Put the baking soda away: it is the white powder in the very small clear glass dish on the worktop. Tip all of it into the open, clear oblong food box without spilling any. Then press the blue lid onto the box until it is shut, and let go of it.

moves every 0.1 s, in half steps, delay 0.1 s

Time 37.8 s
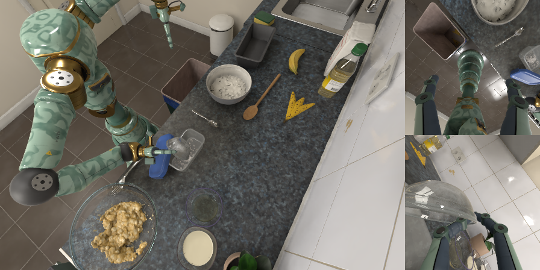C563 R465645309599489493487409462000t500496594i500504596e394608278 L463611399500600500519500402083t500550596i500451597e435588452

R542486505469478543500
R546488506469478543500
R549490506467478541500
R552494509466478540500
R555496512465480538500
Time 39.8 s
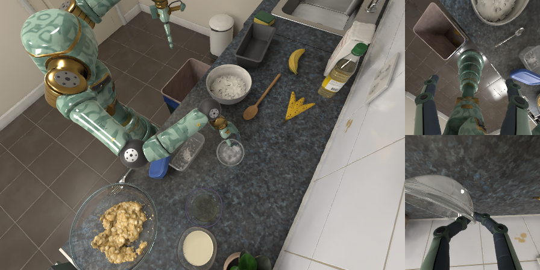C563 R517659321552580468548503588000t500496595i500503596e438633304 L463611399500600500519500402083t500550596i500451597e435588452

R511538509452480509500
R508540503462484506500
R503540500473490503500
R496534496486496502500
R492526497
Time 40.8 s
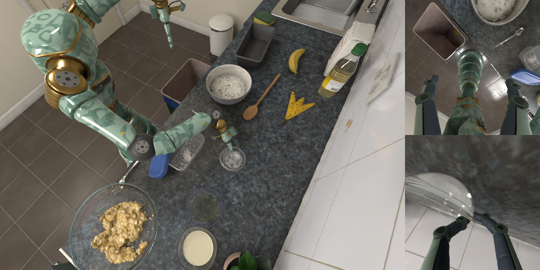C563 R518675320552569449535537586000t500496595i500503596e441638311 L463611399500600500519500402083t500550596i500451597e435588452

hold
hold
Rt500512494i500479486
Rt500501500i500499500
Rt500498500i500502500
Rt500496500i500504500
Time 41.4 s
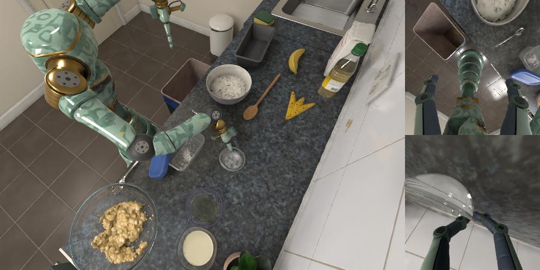C563 R518675320552569449535537586000t500495595i500505597e441638311 L463611399500600500519500402083t500550596i500451597e435588452

Rt500489500i500511499
Rt500486501i500512500
Rt500491501
hold
hold
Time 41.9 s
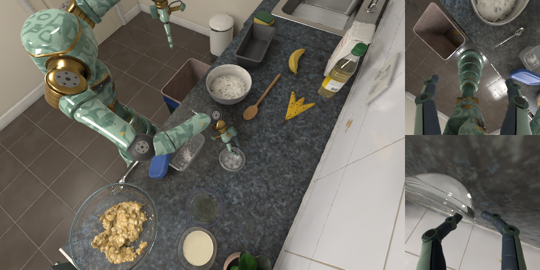C563 R518676320552569449535537586024t500481596i500517596e441638311 L463611399500600500519500402083t500550596i500451597e435588452

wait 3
R496494501 L496496501
R496486501e500492506 L496486501e503494497
R499472501e500482508 L496474501e503482497
R499460501e498472510 L497462503e500470497
R496452501e500466508 L497454503e500464494
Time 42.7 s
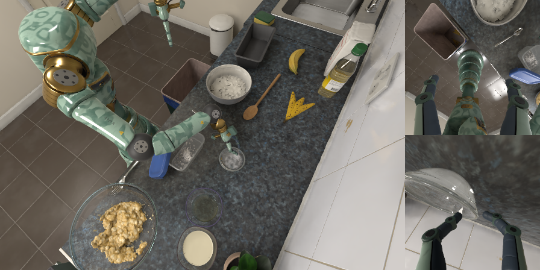C563 R518673320552569449535537586026t500481596i500518596e440636311 L463608399500600500519500402083t500550596i500451597e435585452

R496448501e498464507 L496450501e500460494
R497452503e500464508 L496454501e499462496
R499456501e500464508 L497458503e500464497
R499458501e500464508 L497458503e500464497
R497460503e500464508 L497460503e500464497
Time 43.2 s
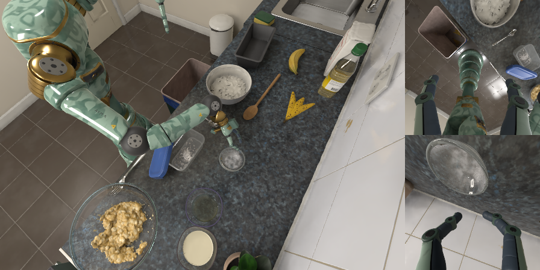C563 R518660320552569449535537586026t500481596i500518596e439627312 L463596399500600500519500402083t500550596i500451597e434575451

R496458501e500464508 L497460503e500462497
R496456501e500462508 L496458501e500460497
R496456501e500460508 L496456501e500460497
R497454503e501460507 L497454503e500460497
R497456503e501462507 L497458503e500462497
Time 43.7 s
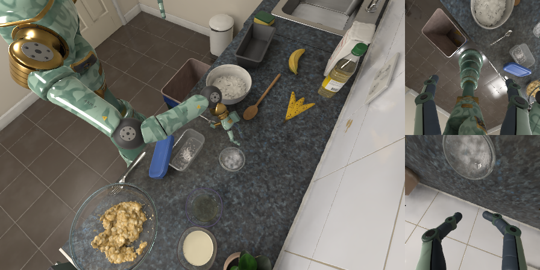C563 R518650320552569449535537586026t500481596i500518596e439617313 L463585399500600500519500402083t500550596i500451597e434564450

R497460503e500464508 L496462501e500464497
R496458501e500464508 L497460500e500462497
R497456500e500464508 L497458503e500462497
R499458501e501466510 L497460503e501464499
R497468503e500468511 L497468503e501470499
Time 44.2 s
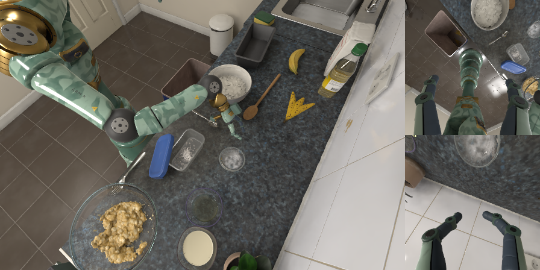C563 R518639320552569449535537586026t500481596i500518596e438607314 L463574399500600500519500402083t500550596i500451597e434554450

R497480503e500478511 L496480501e503480500
R496492501e500492508
L497498503
hold
hold
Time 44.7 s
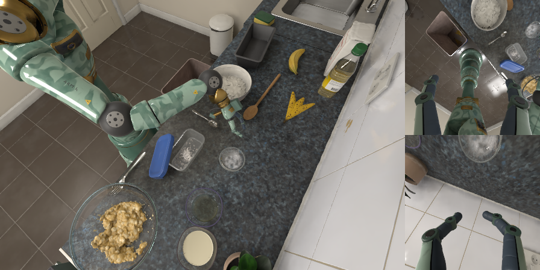C563 R518635320552569449535537586026t500481596i500518596e438602315 L463570399500600500519500402083t500550596i500451597e434549450

hold
Rt500499501i500502501
Rt500487502i500514502
Rt500466497i500534498
Rt500454486i500544489
Rt500461482i500541481
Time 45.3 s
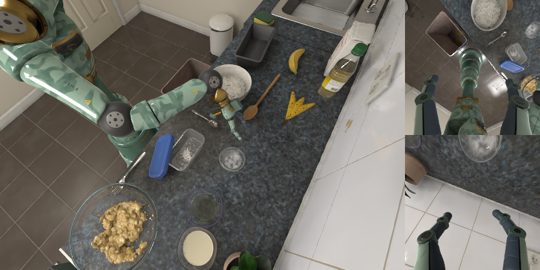C563 R518634320552569449535537586070t500458597i500539598e438602315 L463569399500600500519500402083t500550596i500451597e434549450

Ri500526483
Rt500491492
hold
hold
R467504500493486504500t500509508i500490508
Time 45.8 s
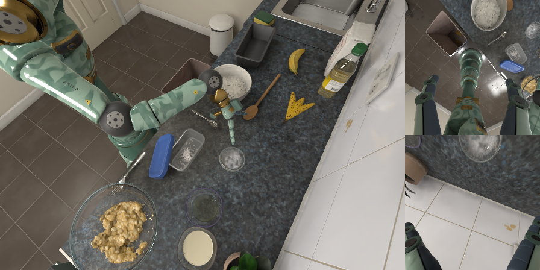C563 R518634320552569449535537586083t500427580i500573580e438602315 L463569399500600500519500402083t500550596i500451597e434549450

R436510499488472508500t500503503i500497503
R411516498484462512500t500508507i500486511
R402518498481458515500t500506504i500495503
R401520499480456516500t500506504i500497502
R401520499480454516500t500499498i500499500
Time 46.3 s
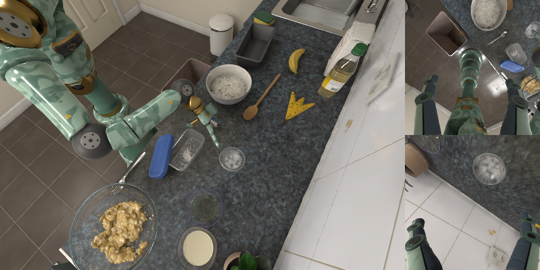C563 R499638320559568457505550586083t500437588i500562589e426602301 L463569399500600500519500402083t500550596i500451597e434549450

R398520499481454515500t500501500i500494503
R398518499481456515500t500510506i500479509
R400518497481456515500t500502502i500501500
R401520499480456516500i500506497
R401520499480456516500
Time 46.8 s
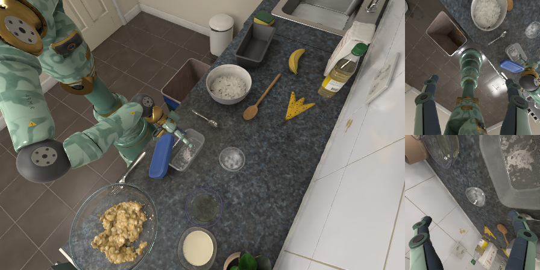C563 R473644319565570471464563569083t500441591i500555593e412590286 L463569399500600500519500402083t500550596i500451597e434549450

R402522498481456515500
R405526498482454516500
R408530498481456518500
R419534498481458515500
R431538499482460513500
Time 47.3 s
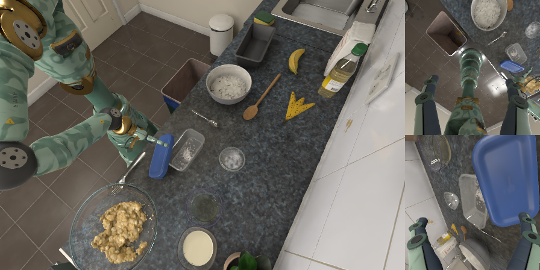C563 R448652318563576484432564536083t500439589i500561590e405579280 L463569399500600500519500402083t500550596i500451597e434549450

R442538499485466511500
R456532500488474508500
R476518500493486504500
R490504501
hold
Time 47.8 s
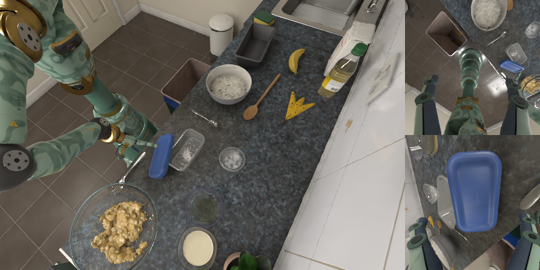C563 R437660318560579491422561512083t500439589i500561590e402579280 L463569399500600500519500402083t500550596i500451597e434549450

hold
R511520500
R523542498
R526546498500500500500
R524540500
R518530499
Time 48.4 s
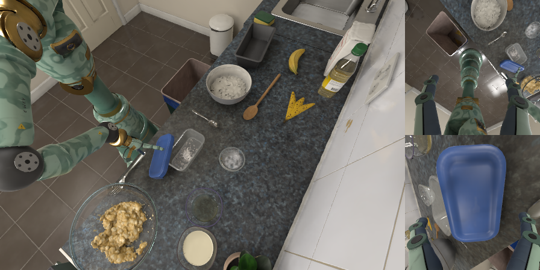C563 R441666317560579491422561512083t500439589i500561590e402586281 L463569399500600500519500402083t500550596i500451597e434549450

R513522499
R510516499
R508510500
R504504502
hold
